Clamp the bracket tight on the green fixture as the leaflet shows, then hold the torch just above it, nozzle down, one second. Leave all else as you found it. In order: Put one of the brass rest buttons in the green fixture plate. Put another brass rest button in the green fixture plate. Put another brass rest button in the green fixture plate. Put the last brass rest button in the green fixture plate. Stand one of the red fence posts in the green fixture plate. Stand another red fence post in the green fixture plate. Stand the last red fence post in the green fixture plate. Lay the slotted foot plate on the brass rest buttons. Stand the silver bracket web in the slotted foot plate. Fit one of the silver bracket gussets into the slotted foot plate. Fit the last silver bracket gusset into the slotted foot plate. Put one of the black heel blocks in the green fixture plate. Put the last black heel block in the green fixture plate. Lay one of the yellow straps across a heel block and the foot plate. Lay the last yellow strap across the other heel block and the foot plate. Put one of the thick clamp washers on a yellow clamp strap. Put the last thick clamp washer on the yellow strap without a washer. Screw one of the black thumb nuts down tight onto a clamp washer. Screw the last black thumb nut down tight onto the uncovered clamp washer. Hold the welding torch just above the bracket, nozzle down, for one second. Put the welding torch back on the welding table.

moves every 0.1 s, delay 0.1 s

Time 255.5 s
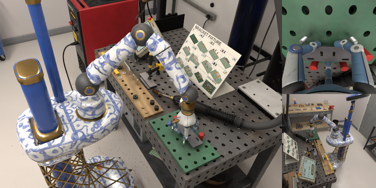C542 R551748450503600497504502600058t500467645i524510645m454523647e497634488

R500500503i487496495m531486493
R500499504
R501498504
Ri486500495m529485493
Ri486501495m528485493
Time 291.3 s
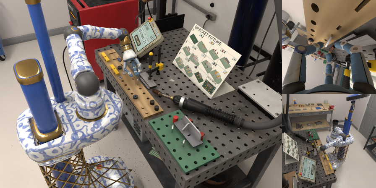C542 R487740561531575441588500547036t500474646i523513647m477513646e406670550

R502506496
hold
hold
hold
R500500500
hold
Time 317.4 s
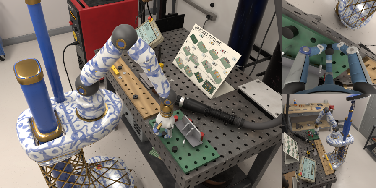C542 R526750450500600500453500588018t500485646i515509645m484509646e481620457

Rm531479476
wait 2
R500501500t500513494i483490491m517488490
Rt500501500i499500500m501500500
R500500500t500499500i501500500m499500500
R500498500t500499500i501501500m499500500
R500489500t500498499i501501499m499500499
R500478500t500498499i502501499m499501499
R499466502t500490500i508504500m493504500
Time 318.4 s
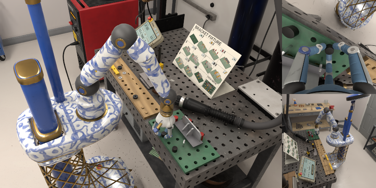C542 R526748450500600500453500588024t500482646i517510646m481511646e480620458

R497460506500501500500t500485501i513507501m488507501
R488466523500506500500t500482501i516509501m484509501
R478478542501511501500t500485500i513507500
R472489555501514501500
R470496560500516501500i504502500
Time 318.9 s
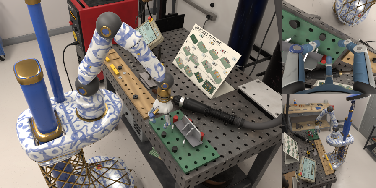C542 R521732459500600500460501592060t500462647i532519646m467519647e465611465

R469500561500516501500
R468500560500516501500
R467500561501516501500
R468500562501516501500
R469501561501516501500
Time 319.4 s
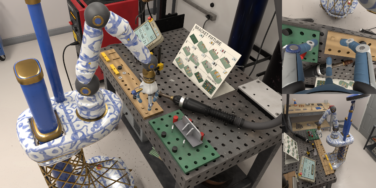C542 R505731490500600499488501599067t500458646i536521646m464521647e454607476

R469501561501516501500
R468500561501515501500
R468500562501515501500
R468501561501516501500
R468501562501516501500
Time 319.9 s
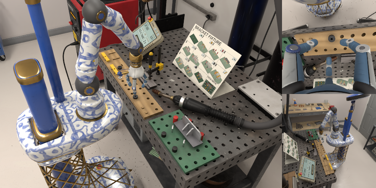C542 R487731524500600499518501598067t500458646i536521646m464521647e453608486

R468501562501516501500
R468501562501516501500
R469501561501516500500
R469501561501515500500
R468501562501515500500
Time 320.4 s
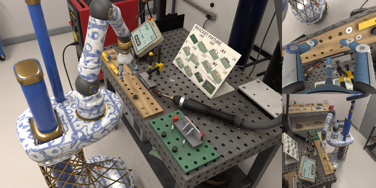C542 R472731553500600499543501590067t500458646i536521646m464521647e456611498

R468501561501516501500
R468501561501516500500
R468501562501516500500
R469501562501516500500
R469501562501516500500
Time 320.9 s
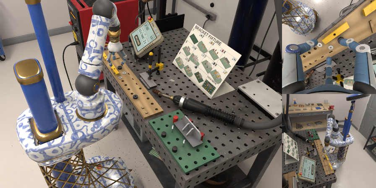C542 R456731584500600499566501575067t500458646i536521646m464521647e454621519

R469502561501515500500
R468503561501515500500
R471506557501515500500
R474511550501514500500
R484521532501509500500
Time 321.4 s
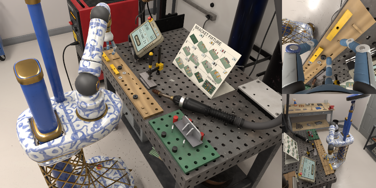C542 R440732615500600499584501554067t500458646i536521646m464521647e446639541

R492528515
R499525504
R500517501
R500511500
R500507500
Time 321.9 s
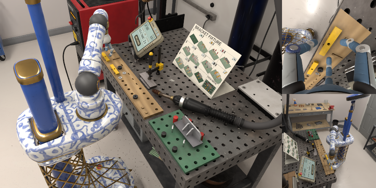C542 R435743624500600499588501547067t500458646i536521646m464521647e442652549

R500503500
R500501500
hold
hold
hold
R500488500
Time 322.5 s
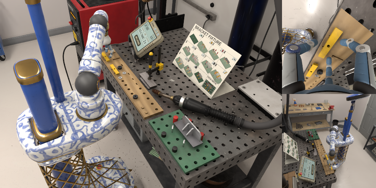C542 R435744624500600500588501547067t500458646i536521646m464521647e442652549

R501477501
R504472504
R506479507
R505498507500501500500
R502519503
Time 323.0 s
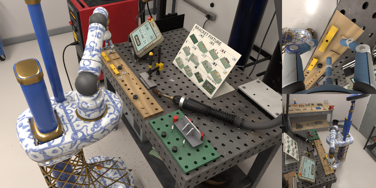C542 R436735625500600500588500547067t500458646i536521646m464521647e442650548

R500524500
R500518500
R500511499
R500507500
hold
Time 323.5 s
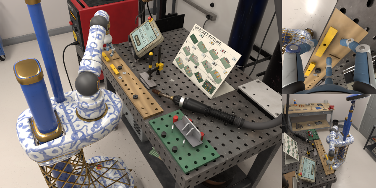C542 R437743626500600500589501546067t500458646i536521646m464521647e442654550

hold
hold
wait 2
R500504499t500505500i496498500m505497500
R501508498500500499500
R501511498i496498500
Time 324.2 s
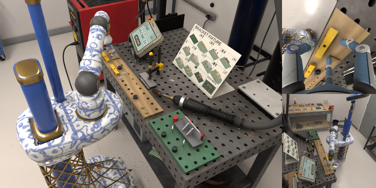C542 R437745626500600500589500546063t500460646i535520646m466519647e442655550

R500510499t500505500i496498500m505497500
R500508500i496498500m505497500
R501505500t500504500i496498500m505497500
R501502500501499500500t500504500i496498500m505497500
Rt500504500i496498500m505497500
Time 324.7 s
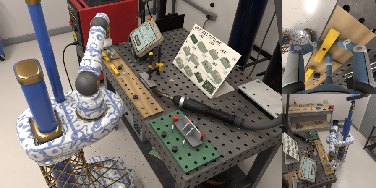C542 R437749626500600500589500547049t500467646i529517646m473515647e442657551

R500500500500500500500t500504500i496498500m505497500
Rt500499500i496497500m505497500
Ri496497500m505497500
Ri496497500m505497500
Ri496498500m505497500
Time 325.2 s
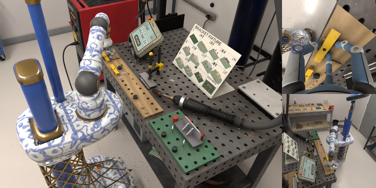C542 R437749626500600500588500547038t500468647i523513646m481511647e442657551

Ri496498500m505497500
Ri496498500m505497500
Ri496498500m505497499
Ri496498500m505497499
Ri496498500m505497500
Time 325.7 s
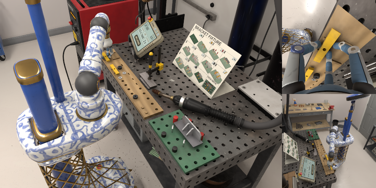C542 R437749626500600500588500547029t500468646i518510647m488507647e442657551

Ri496498500m504498500
Ri496497500m504497500
Ri496497500m499500500
Ri496497500
Ri495498500
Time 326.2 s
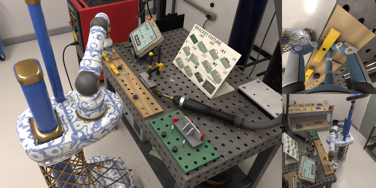C542 R437749626500600500588500547022t500468646i512507647m491505647e442657551

Ri495497500
Ri495497500
Ri495497499
Rt500502500i497498498m504498498
Rt500508498i491494494m511494494
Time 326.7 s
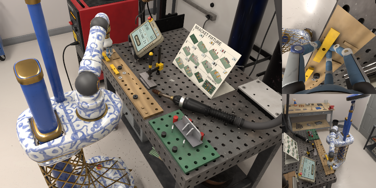C542 R437749626500600500588500547018t500468647i506504647m490506647e442657551

Rt500514495i485491489m517490489
Rt500516494i483489487m518490488
R500497499
R500488500
R500476499e504489495
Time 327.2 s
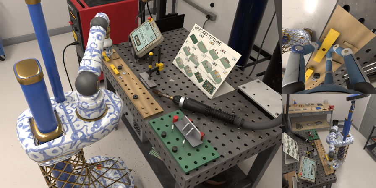C542 R437749626500600500588499547012t500470646i505503645m494503645e442656551

R502462496
R507453489500499500500
R516462471500493500500
R526478453500488500500
R533490442499485501500
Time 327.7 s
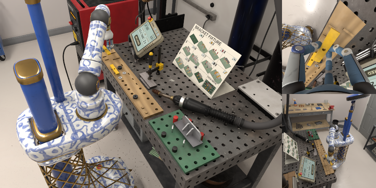C542 R442731618501600501585499552012t500470646i505503645m494503645e445643543

R534495440499485501500
R533498440499486500500
R534499440499486500500
R534499440499486500500
R534499440499486500500
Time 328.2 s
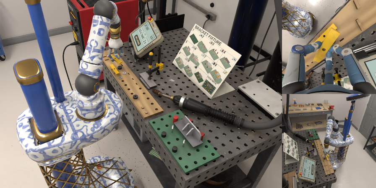C542 R460730587500600501569499572012t500470646i505503645m494503645e455623522

R534499439499486500500
R534499440499486500500
R534499440498485500500
R534499440498485500500
R534499440499486500500
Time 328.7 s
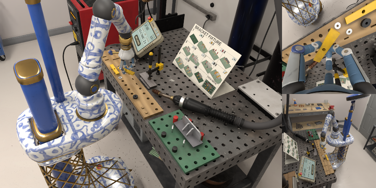C542 R477730556501600501548499588012t500470646i505503645m494503645e458613501

R534500441499486500500
R533500441499486500500
R534499440499486499500
R534499440499486499500
R534499441498486499500
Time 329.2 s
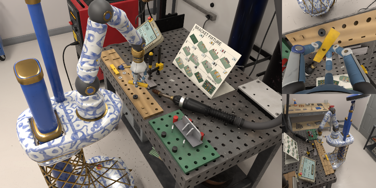C542 R495730526501600501525499597012t500470646i505503645m494503645e456609486

R535500440498486499500
R535500440499486499500
R534500440499486499500
R535499439498485499500
R535499439498485499500
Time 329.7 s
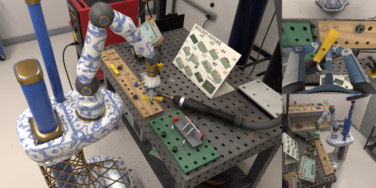C542 R513730495502600500499500600012t500470646i505503645m494503645e459608477

R535499440499486498500
R534500440499486498500
R534500440498486498500
R535500439498486499500
R535500439498486499500
